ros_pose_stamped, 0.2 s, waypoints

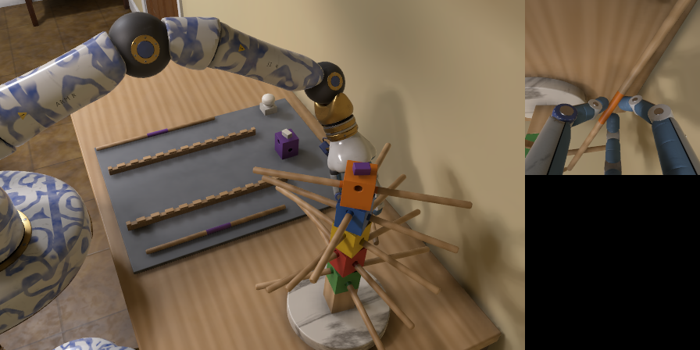R 729 -134 92, 19 -52 -83, 88 -29 38, 16, tips 0 -14 147, 14 9 148, -14 9 147. Base. Camera 284 -680 807, 28 67 -68, 92 -38 0
pose: {position: {x: 0.7285, y: -0.1336, z: 0.0916}, orientation: {x: 0.801, y: 0.523, z: -0.067, w: 0.284}}
gripper: {position: 0.0159}
thumb: {thumb_x: 0.0000, thumb_y: -0.0144, thumb_z: 0.1473}
index: {index_x: 0.0140, index_y: 0.0094, index_z: 0.1477}
middle: {middle_x: -0.0139, middle_y: 0.0091, middle_z: 0.1472}
base: {forward: 0.0000, left: 0.0000, turn_left: 0.000}

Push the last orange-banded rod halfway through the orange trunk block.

pose: {position: {x: 0.7257, y: -0.1106, z: 0.1012}, orientation: {x: 0.806, y: 0.521, z: -0.050, w: 0.277}}
gripper: {position: 0.0133}
thumb: {thumb_x: 0.0000, thumb_y: -0.0125, thumb_z: 0.1465}
index: {index_x: 0.0143, index_y: 0.0085, index_z: 0.1468}
middle: {middle_x: -0.0135, middle_y: 0.0075, middle_z: 0.1465}
